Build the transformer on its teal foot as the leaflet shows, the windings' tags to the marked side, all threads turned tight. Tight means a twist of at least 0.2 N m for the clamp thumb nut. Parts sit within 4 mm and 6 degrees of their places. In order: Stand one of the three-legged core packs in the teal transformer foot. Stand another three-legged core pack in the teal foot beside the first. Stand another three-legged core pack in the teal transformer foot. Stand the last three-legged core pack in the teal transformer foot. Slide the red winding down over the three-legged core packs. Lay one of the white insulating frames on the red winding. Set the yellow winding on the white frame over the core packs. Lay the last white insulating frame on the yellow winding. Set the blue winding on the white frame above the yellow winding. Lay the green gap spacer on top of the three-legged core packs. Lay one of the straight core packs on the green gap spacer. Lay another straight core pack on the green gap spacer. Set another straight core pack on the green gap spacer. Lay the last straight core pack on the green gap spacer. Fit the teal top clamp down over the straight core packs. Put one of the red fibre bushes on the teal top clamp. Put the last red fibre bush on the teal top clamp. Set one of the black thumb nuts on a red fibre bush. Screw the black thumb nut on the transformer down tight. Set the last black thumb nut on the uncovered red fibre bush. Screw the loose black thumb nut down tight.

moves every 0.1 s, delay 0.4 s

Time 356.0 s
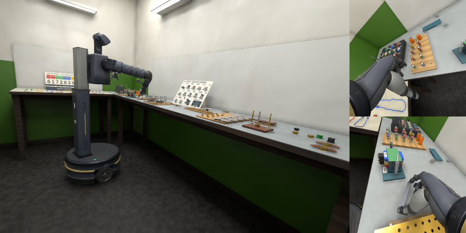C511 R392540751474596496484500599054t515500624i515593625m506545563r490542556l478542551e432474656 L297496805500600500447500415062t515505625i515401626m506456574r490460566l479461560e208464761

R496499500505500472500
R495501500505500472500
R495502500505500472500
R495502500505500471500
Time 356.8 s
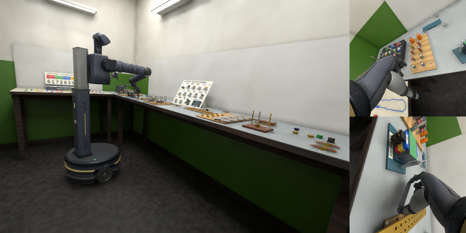C511 R391540751553584509484500599054t516500624i515593625m506545563r490542556l478542551e424472673 L297496805500600500447500415062t515505625i515401626m506456574r490460566l479461560e208464761

R499500500501500492500
hold
hold
Rt499523500
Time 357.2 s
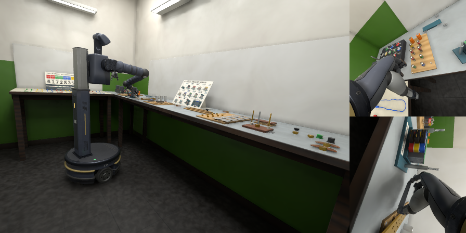C511 R390540751578561513484500599054t516500624i515593625m506545563r490542556l478542551e417474683 L297496805500600500447500415062t515505625i515401626m506456574r490460566l479461560e208464761

hold
R500501500500500499500
R499505500500500497500e498509501
R499509500500500496500e496516501
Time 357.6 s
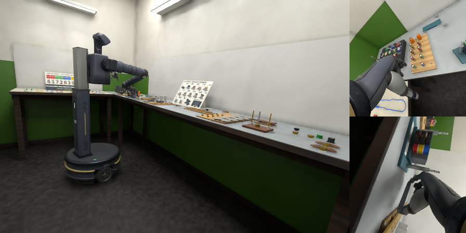C511 R390540751581557513484500599054t516500624i515593625m506545563r490542556l478542551e417474684 L297496805500600500447500415062t515505625i515401626m506456574r490460566l479461560e208464761

R498511500500501495500e495518502
R498509500501501496500e495517501
R498507500501500497500e497514499
R500504499t500512501i500489501e499508498
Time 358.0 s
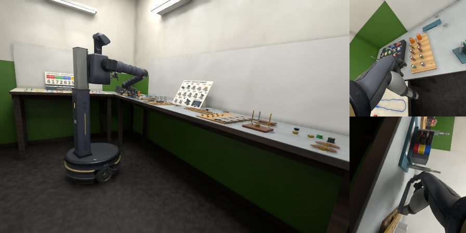C511 R390542751583555513484501599054t515500624i515593625m506545563r490542556l478542551e416478684 L297496805500600500447500415062t515505625i515401626m506456574r490460566l479461560e208464761

Rt500499500i500499500e500504499
R501500500t500498500i500502500
Rt500498500i500503500
Rt500497500i500504500
